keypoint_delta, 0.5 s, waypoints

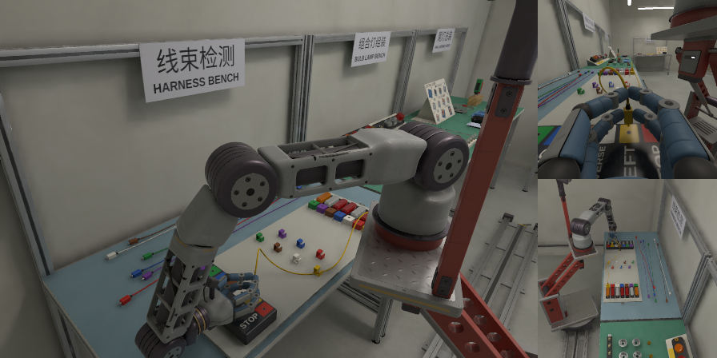R -25 621 668, 68 4 73, 73 0 -68, 0, tips 18 -5 144, 18 7 147, -18 14 146, -18 -12 147. Base. Camera 1527, 1 44 90, 100 -3 0

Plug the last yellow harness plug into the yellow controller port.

R500514499t500502499i500495498m500494498r500507497 B500500500
